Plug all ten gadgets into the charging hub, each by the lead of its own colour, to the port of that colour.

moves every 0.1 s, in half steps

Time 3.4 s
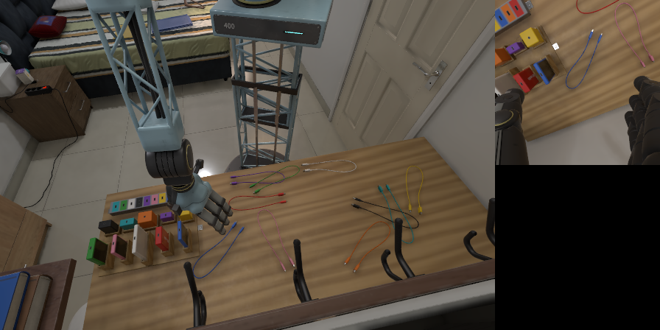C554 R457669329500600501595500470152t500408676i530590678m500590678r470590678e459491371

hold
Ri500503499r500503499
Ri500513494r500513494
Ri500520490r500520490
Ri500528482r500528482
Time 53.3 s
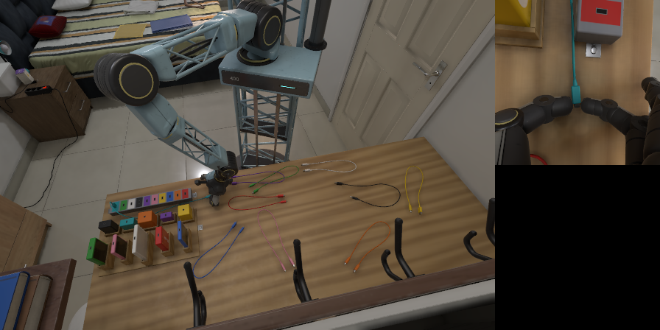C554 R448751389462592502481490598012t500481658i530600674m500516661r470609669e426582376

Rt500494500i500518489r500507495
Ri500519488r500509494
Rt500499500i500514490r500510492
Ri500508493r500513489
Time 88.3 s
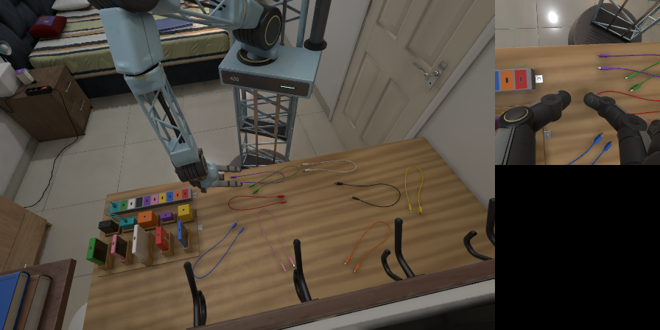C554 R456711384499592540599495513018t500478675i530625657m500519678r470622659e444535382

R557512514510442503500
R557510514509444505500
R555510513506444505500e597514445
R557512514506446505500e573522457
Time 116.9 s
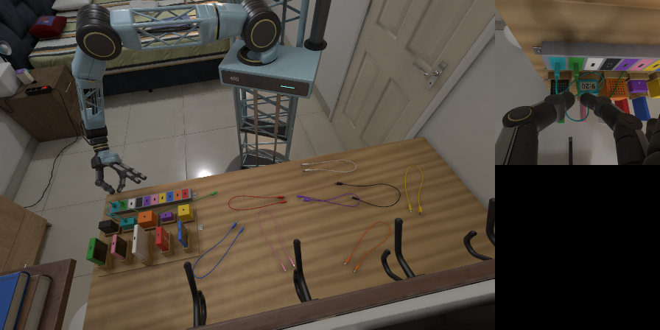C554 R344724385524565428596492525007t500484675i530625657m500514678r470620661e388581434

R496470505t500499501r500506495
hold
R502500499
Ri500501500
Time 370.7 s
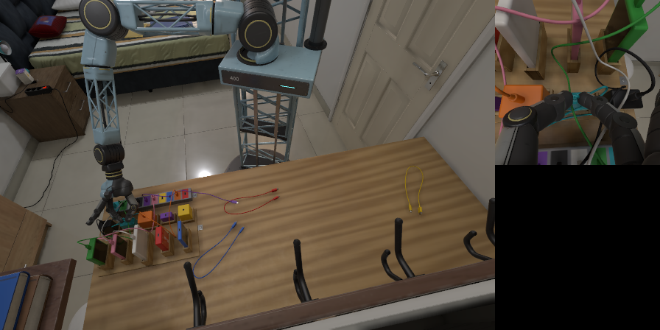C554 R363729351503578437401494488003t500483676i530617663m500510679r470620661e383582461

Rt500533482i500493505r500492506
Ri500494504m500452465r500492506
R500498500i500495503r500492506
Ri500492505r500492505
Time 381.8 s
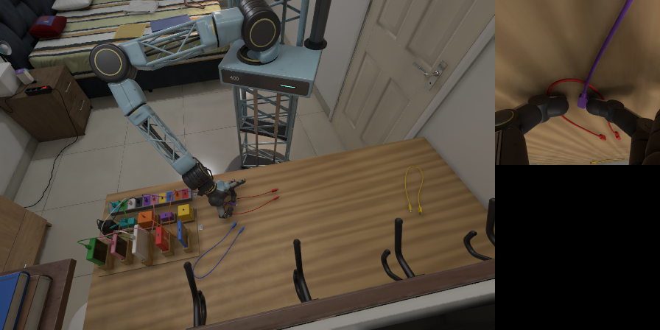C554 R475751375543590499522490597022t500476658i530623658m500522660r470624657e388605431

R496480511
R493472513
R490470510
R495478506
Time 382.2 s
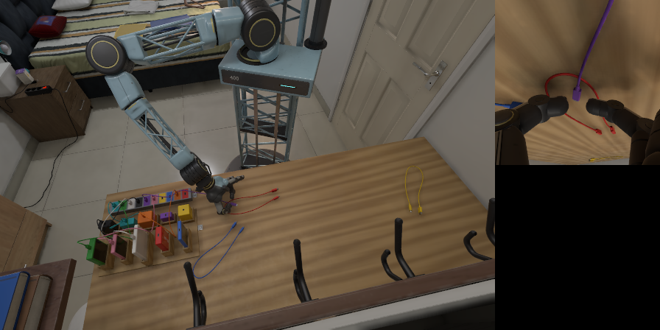C554 R474746377543590499523490597022t500476658i530623658m500522660r470624657e387600434

R497490502
hold
hold
hold
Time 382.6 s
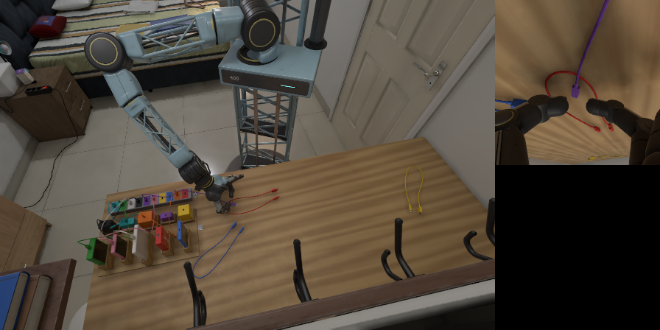C554 R473745377543590499522490597022t500476658i530623658m500522660r470624657e387599435

R500518497500506500500
R502534496500510500500
R500536497500508500500
R500528500
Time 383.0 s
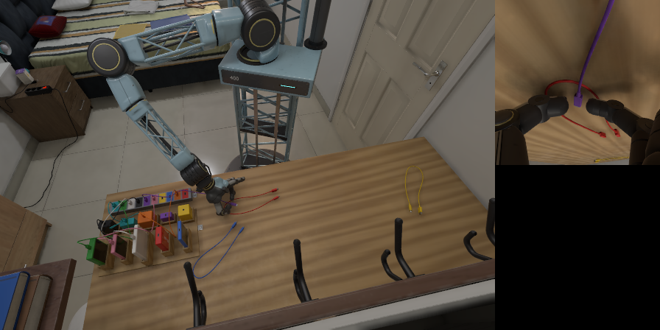C554 R474750377543590497527490596022t500476658i530623658m500522660r470624657e387603434

R501516502
hold
hold
Rt500502501m500497500
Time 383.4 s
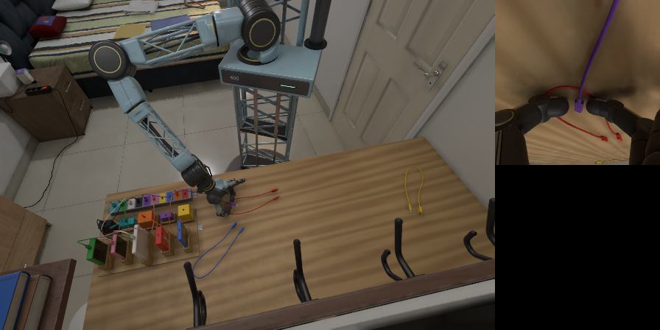C554 R474752377543590497527491596022t500476657i530623658m500522660r470624657e387604434

Rt500504501m500495500
hold
Rt500504501m500495500
Rm500495500
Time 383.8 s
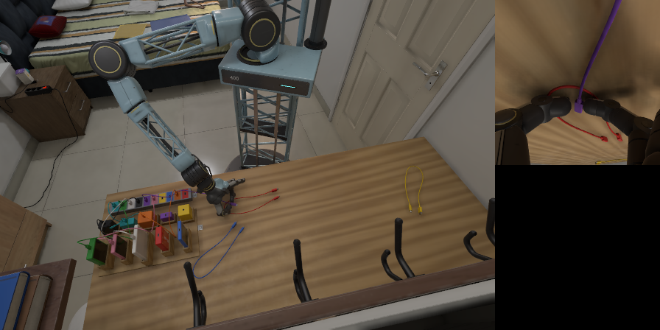C554 R474752377543590497527491596014t500480657i530623658m500517660r470624657e387604433

Rt500503501m500495500
Rt500503500m500495500
Rt500504500m500495500
Rt500502499i500501499m500495497r500499501
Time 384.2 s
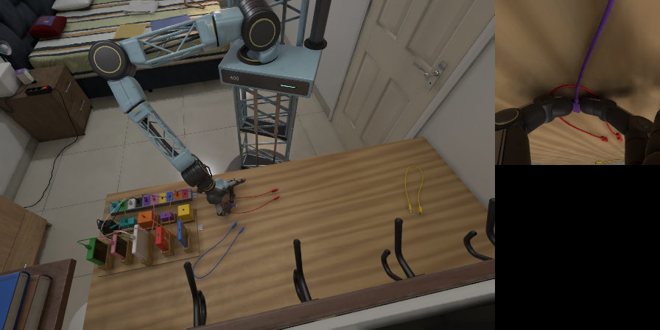C554 R474752377543590497527491596007t500482658i530623658m500513661r470624657e387604433

Rt500502499i500499500m500494497r500497503
R500500500t500503499i500499501r500495504
R500494500i500499501m500494497
R500490500t500503499r500498502
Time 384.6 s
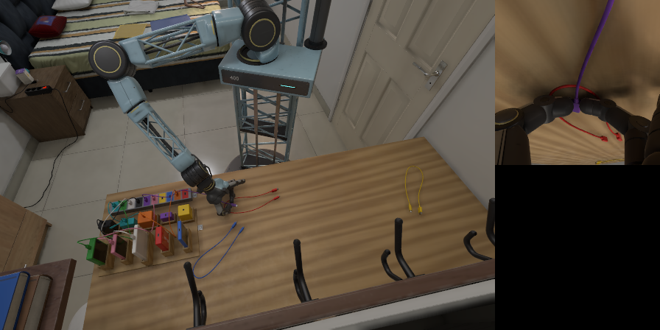C554 R474752377543590497527490596006t500483657i530620661m500512660r470620661e387604434

R500486500m500494497r500498502e496494511
R500488500t500504498i500498501m500494497r500496503e496496511
Ri500497502m500493497r500497502e498496504
R501498502t500505498i500497503m500492496r500497502
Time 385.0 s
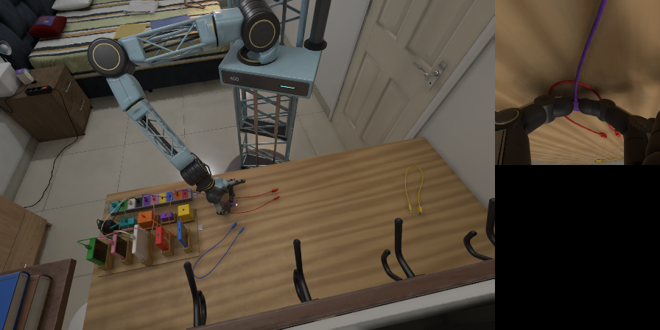C554 R473750377543590497527490596005t500483658i530619662m500511660r470616664e387603435

Rt500506497i500493505m500491495r500494504
Ri500492506m500490495r500493505
R497488500t500507496r500492505
R494470499i500494504m500489494r500493504
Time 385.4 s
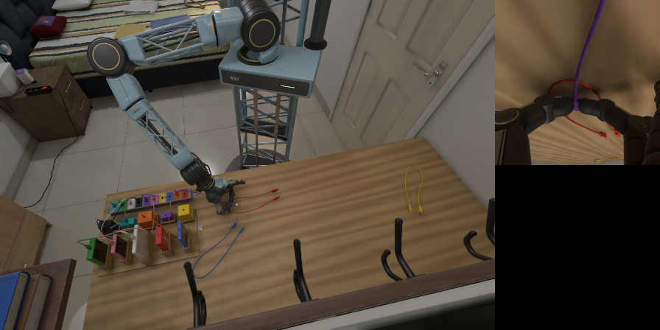C554 R473749377543590497527490596005t500483658i530612667m500511660r470610668e387602435

R479452496501498504500t500508496i500495503m500488494r500494504
R457444490503494513500i500495503m500487493r500495503
R442444484506488524500t500509495i500496502m500487492
R434452480508482537500i500495503m500486492r500496502e533400429
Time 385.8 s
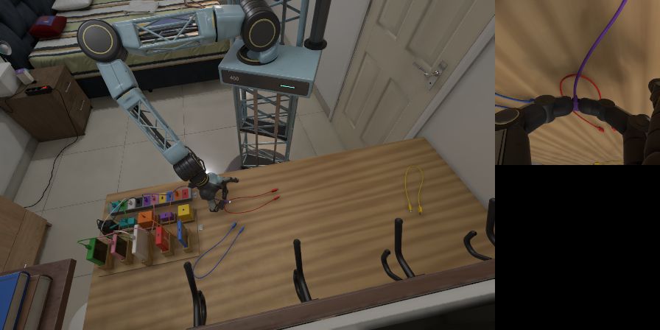C554 R465738375534594500524491597005t500483659i530606671m500511661r470604672e388587432

R432460477508478547500t500510494m500485491r500498501e547402408
R434466477508476549500i500498501r500499500
R436470479506476551500t500511494m500484490r500501499
R437474481503478553500t500511493i500502499r500503499
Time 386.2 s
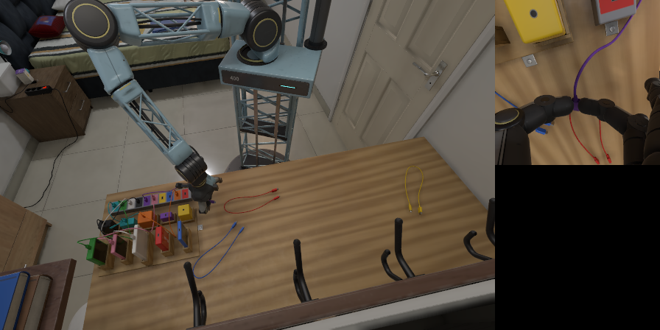C554 R449730371500600508510493599005t500483659i530603673m500511661r470602672e399568413

R438476482502478554500t500512493i500503498m500483489r500504498
R440478481500478553500i500503498m500482488e557482423
R440480481499478554500t500512492m500481488e550498431
R438482485496478554500t500513492m500481487e550508431
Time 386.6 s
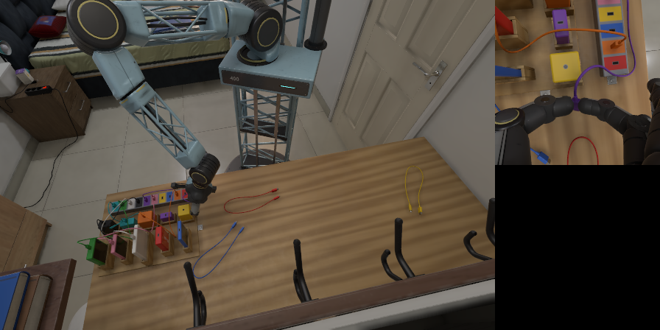C554 R435725367461592504496494600005t500483659i530605671m500511661r470606671e411563398

R437480483493478553500e550516434
R435480482492478555500t500514491m500479486e545528437
R431482483489478554500i500499501r500499501
R427482481488478553500
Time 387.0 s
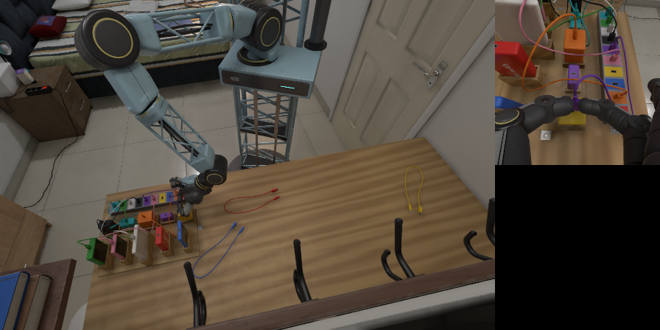C554 R420720362430571489481496598005t500483659i530606670m500511661r470606671e419567386

R425488482488482547500t500515490i500498501m500477484r500498501
R429498484488486540500
R446514489491490527500t500516490i500498501m500476484r500498501
R472528494495494514500
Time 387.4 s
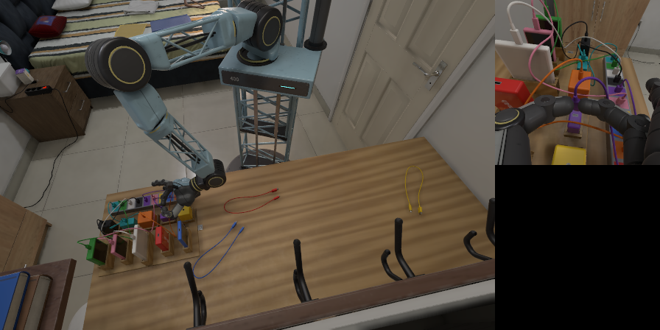C554 R405719358416549476471498596005t500483659i530604672m500511661r470604672e423576380

R492528499t500517489i500498501m500475483r500498501
Rt500517488i500497502m500475482r500497502
Rt500515490i500494503m500479486r500494503
Rt500511492i500492504m500484490r500492504
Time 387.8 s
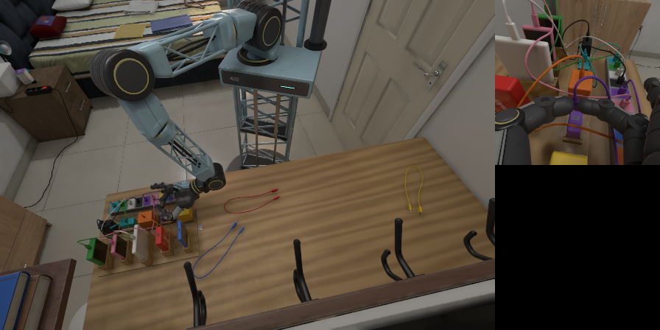C554 R404722358415547474470498595005t500483659i530601673m500511660r470601674e423581379

Rt500511493i500494503m500485491r500494503
R498506501497496500500
R500514503492490499500
R501520507488484497500
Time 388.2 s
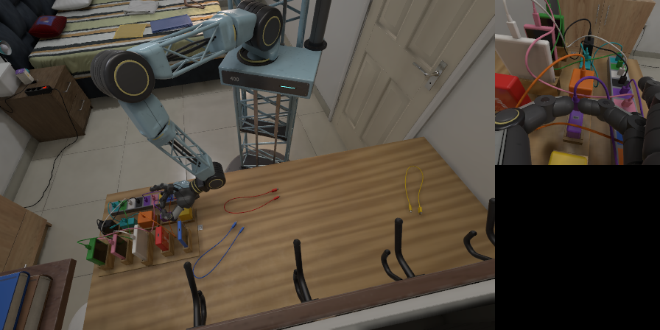C554 R404724358416546470467501594005t500483659i530595676m500511661r470595676e422582380

R501520507486482498500t500513493m500482489
R499518506489486499500
R500520503t500515491m500479486
R500518500i500499500m500479487r500499500
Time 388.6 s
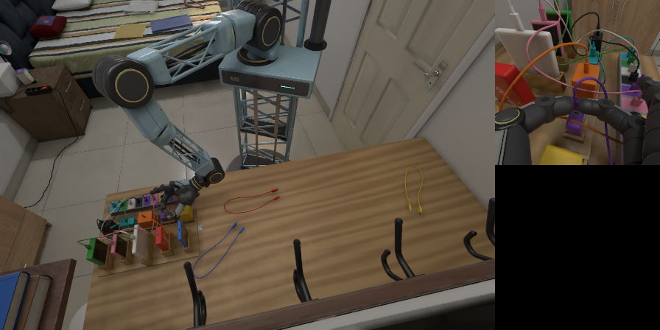C554 R404728359420545459458508590004t500483659i530595676m500511661r470594677e420588381

R500512500t500513492i500498500m500481489
R500510500t500515490i500499500m500478486
R500510500t500517489m500476484r500501499
R501508502t500519487i500501500m500473481
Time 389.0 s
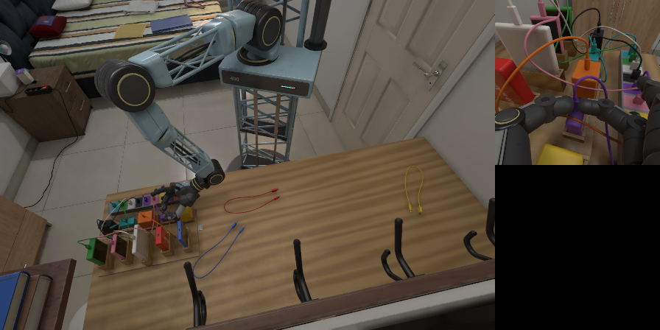C554 R404730359420545459458508590004t500483660i530593677m500510660r470593677e420590381

Rt500521485m500470478
Rt500523483i500501500m500468475
hold
Rt500524483r500501500
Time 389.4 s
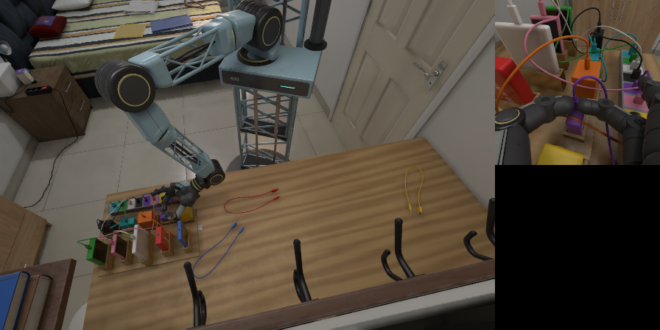C554 R404730359420545459458508590004t500483660i530595676m500510660r470593676e420590381

R501508502
R501512502
R501516502
R498520501
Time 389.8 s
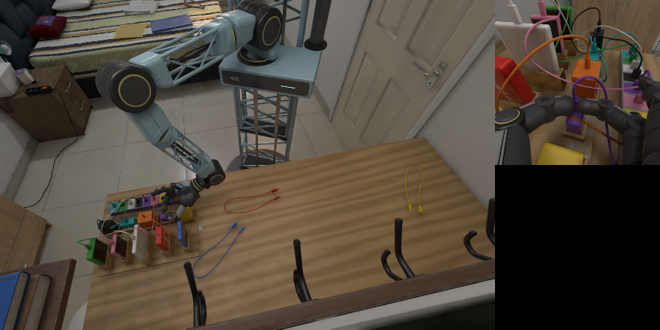C554 R404731359420544459458508590003t500482660i530595676m500509659r470594677e420591381

R498518501
Rm500476484
Rt500520486
hold
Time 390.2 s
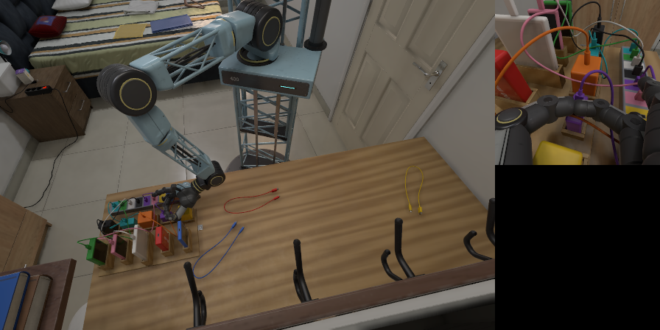C554 R404733359420545459458508590000t500486658i530595676m500503656r470594677e420592381

Rt500521485m500475482
Rt500518487i500503499m500479485r500503498
Rt500507494i500514492m500494495r500515492
R500502500t500493498i500517491m500513502r500517491
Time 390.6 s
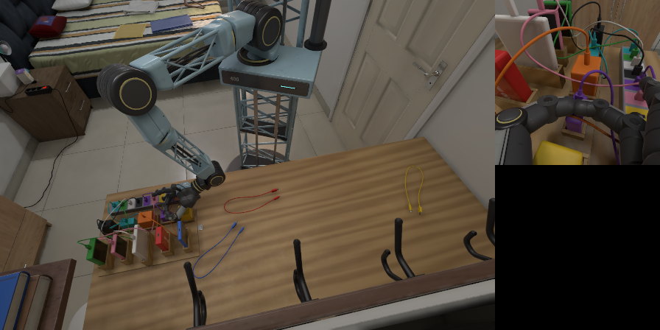C554 R404733359420545459458508590000t500486659i530599675m500503656r470597675e420592381

Rt500488500i500526483m500520504r500523486
Ri500517488m500519505r500522484
Rt500492501i500510492m500513504r500521483
Ri500505496r500516485
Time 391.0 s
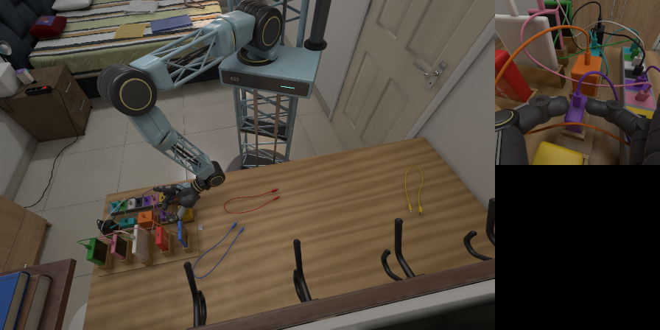C554 R404733359421545459458508590023t500476658i530620661m500522660r470622660e420593381

Ri500505496r500512488
Ri500503497
hold
R505498506r500505495
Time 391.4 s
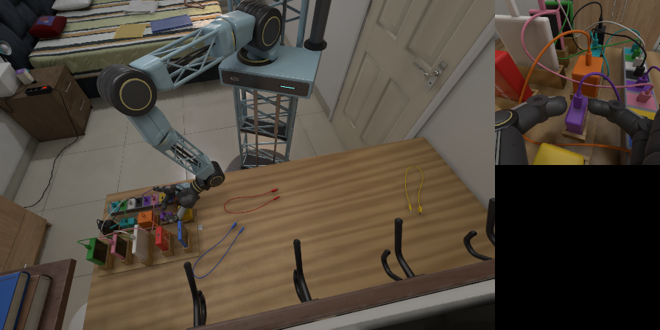C554 R403733358421545458457508590026t500474658i530623659m500524661r470628653e420593380

R508498507i500503497r500504496
R512496509r500503497
R517492512
R525484516r500502498
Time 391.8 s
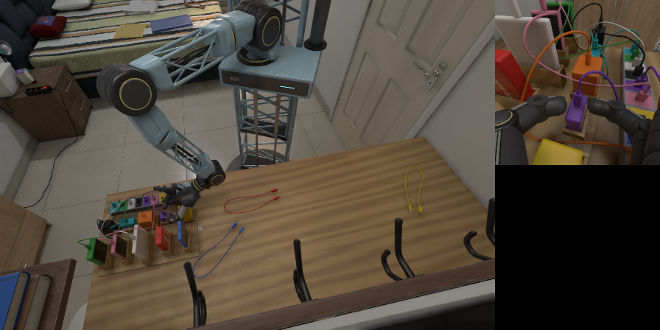C554 R405732359421545458457508590026t500474658i530622660m500524661r470627655e420592380

R533474520i500504496r500503497
R535456519
R527430515
R521416511
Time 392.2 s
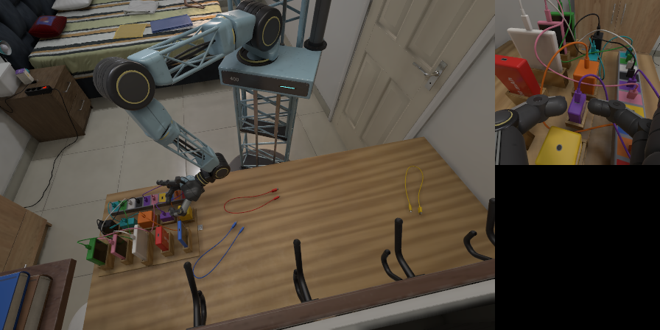C554 R410723362421545458457508590027t500474658i530622660m500524661r470627655e421585380

R516414508r500501498
R509434505r500497503
R504468502r500496503
Rr500497503
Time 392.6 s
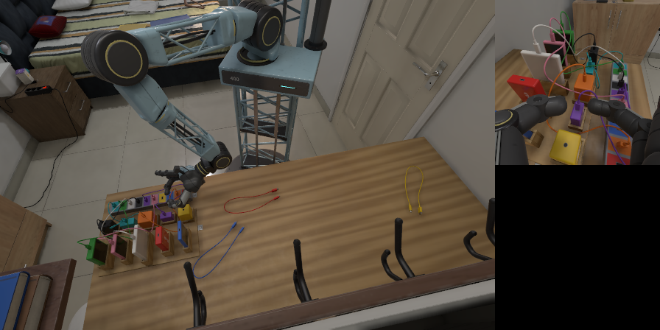C554 R413710364421545459458508590027t500474658i530622660m500524661r470627655e422572382

R499500498
hold
hold
hold
Rt500493508m500507507
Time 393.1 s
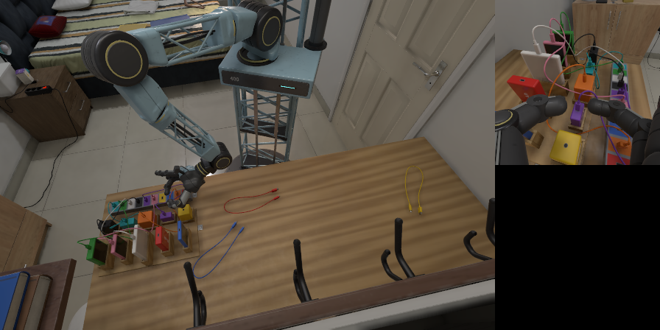C554 R413710364420545459458508590027t500474658i530622660m500524661r470625657e422572382

Rt500475518m500528518
Rt500450520m500551519
Rt500446512m500557510
Rt500456502
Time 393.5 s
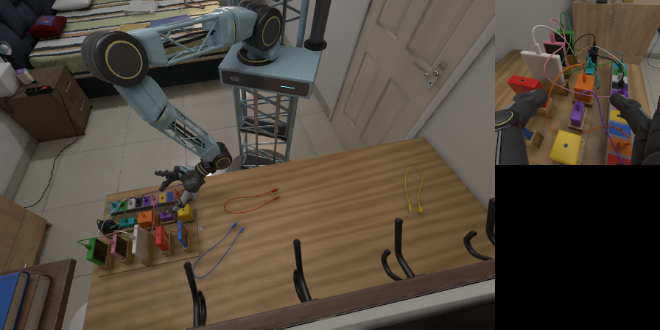C554 R413710364420545459458508590113t500433680i530622660m500570681r470625657e422572382

Rt500475497m500520497
Rt500488497m500507498
Rt500495498
R500498500500498500500t500500499i500503497m500499499
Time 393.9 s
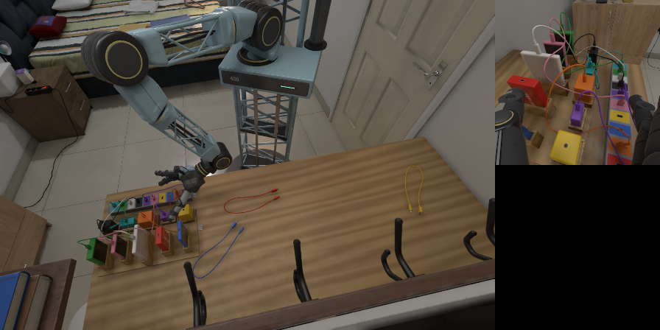C554 R413710364420545459458508590152t500409677i530622660m500590678r470625657e422572382

R495490504502490499500t500504499m500495499
R489482506503480498500t500507500m500492500
R481474507505468496500t500509500m500491500
R476472511509460495500t500510500m500490500
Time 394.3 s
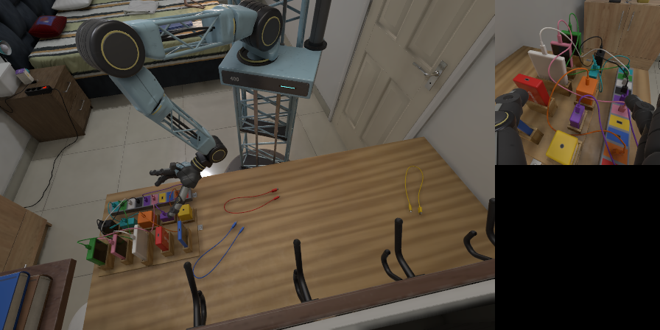C554 R411706364428547449446507584143t500415676i530621660m500582678r470625657e421565385

R471476515512454496500t500509500m500489500e491432537
R470482513510450497500t500508499m500489500e501440524
R473498511510448497500t500506499m500489500e497460522
R479516509513448497500t500506499m500489500e487482525
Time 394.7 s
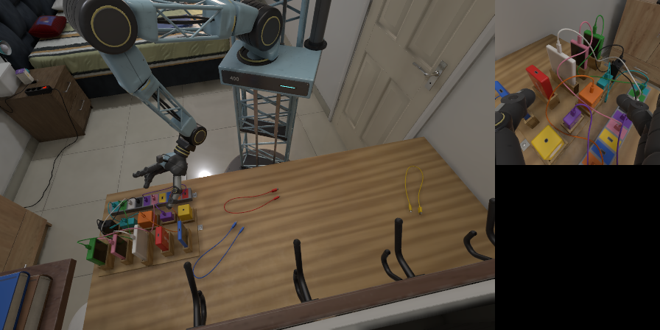C554 R405703366451553431420502559120t500425676i530621660m500569678r470625657e420554391

R482530509514446499500t500507500m500489500e480500523
R485536507513444500500t500508500m500489500e483508513
R488540504514444502500t500509500m500488500e486516508
R490542503514444505500t500509500m500488500e488520504
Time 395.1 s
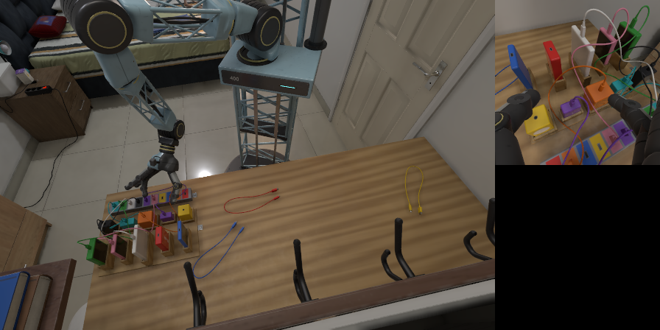C554 R403711367481560422403498522099t500433676i530621660m500555678r470625657e416556395

R490540503511448504500t500509500m500488500e490526497
R491540502510456503500t500509500m500488500
R496540498507470502500t500509500m500488500
R499538498504486502500t500509500m500488500
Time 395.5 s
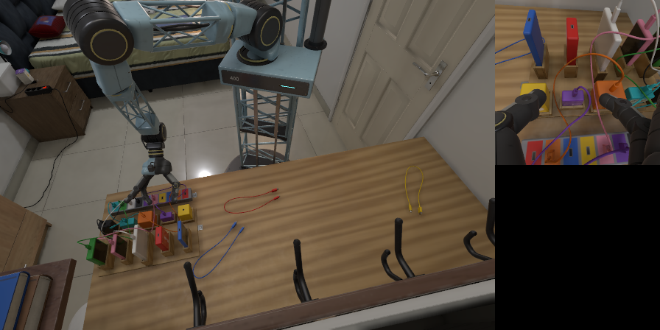C554 R401720367504565424401495490076t500442676i530621660m500541678r470625657e414562394

R500526500t500509500m500488500
R500510500t500510500m500488500
R500502500500500500500t500511500m500488500
Rt500512500m500488500
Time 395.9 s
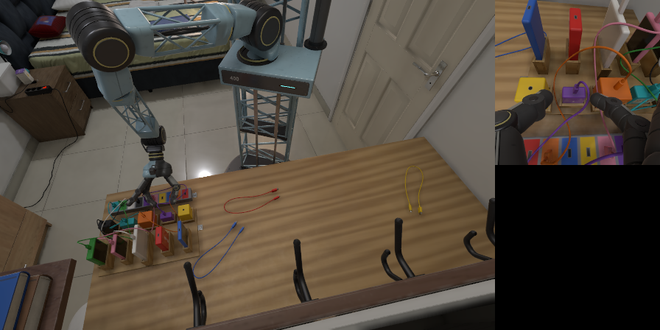C554 R401723368506566425401494488051t500453676i530621660m500527678r470625657e414566393

Rt500512500m500494500
Rt500512500m500495500
Rt500512500m500497500
Rt500513500
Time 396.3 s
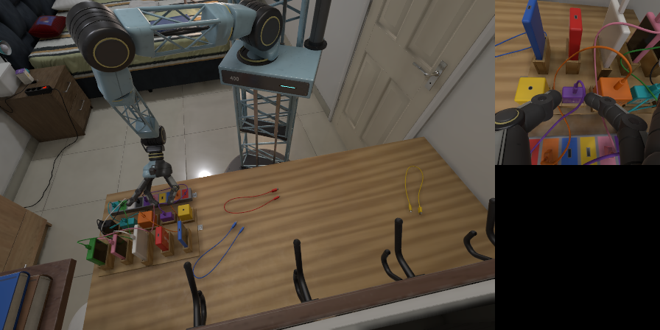C554 R401723368506566425401494488031t500466676i530621660m500520678r470625657e414566393

Rt500513500
Rt500505498i500503497m500491497r500499501
Rt500501500i500504496m500499500r500500501
Rt500502500m500501500
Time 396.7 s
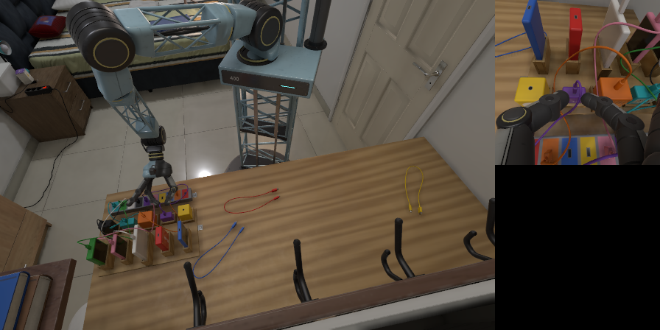C554 R401723368506566425401494488016t500475675i530620661m500515677r470625657e414566393

Rt500504499i500504496m500496499r500499501
Rt500513495i500501499m500482492r500496503
Rt500501500i500505496m500502500r500501499
R503508488t500500501i500503497m500507502r500503497
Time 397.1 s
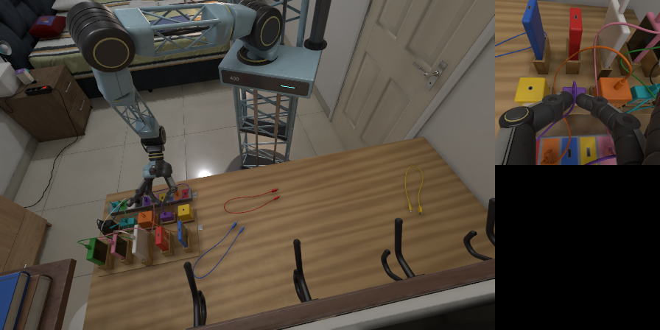C554 R401723368506566425401494488002t500482673i530619662m500507674r470620661e414566393

R506518475t500497503i500505496m500513505r500503497
R505524471i500505496m500506502r500505496
R502522473
R501516479r500503497
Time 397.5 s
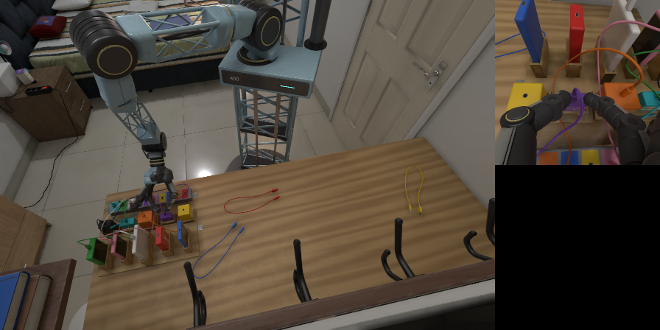C554 R402728362506566425401495487017t500479676i530623658m500519678r470622660e414569391

R502512486r500503497
R501508492r500503497
hold
hold
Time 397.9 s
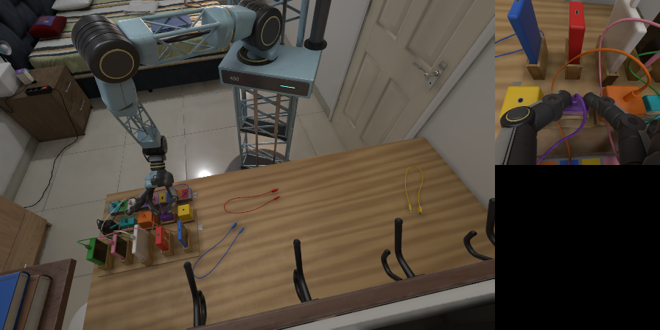C554 R403730360506566425401495488017t500479676i530625657m500519678r470622660e415571390

Rt500502500m500499500r500503497
Rt500506500m500495500
hold
Rt500506500m500495500
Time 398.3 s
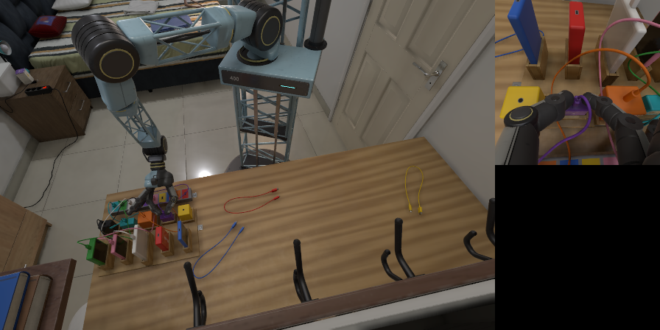C554 R403730360506566425401494488008t500483676i530625657m500515678r470621660e415571390

Rt500506500m500494500
Rt500506500m500494500
Rt500510496i500498502m500486494r500503497
Rt500521489i500494505m500468482r500499500
